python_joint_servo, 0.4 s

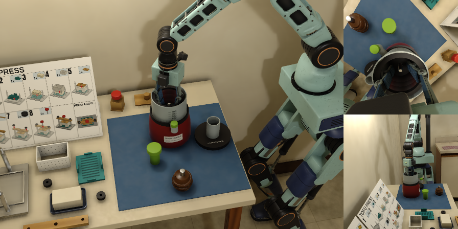R joints 7 34 -9 102 8 44 -70, 515 -121 157, 1 0 -100, 76 -65 1, 55. Torso joints 367. Camera 837 1043 1320, -19 -68 -71, -96 29 -2
arm.servo_j([0.120, 0.590, -0.163, 1.783, 0.133, 0.765, -1.219])
arm.gripper.move(0.055)
torso.move(0.367)

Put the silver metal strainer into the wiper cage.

arm.servo_j([0.119, 0.587, -0.164, 1.787, 0.132, 0.762, -1.219])
arm.gripper.move(0.045)
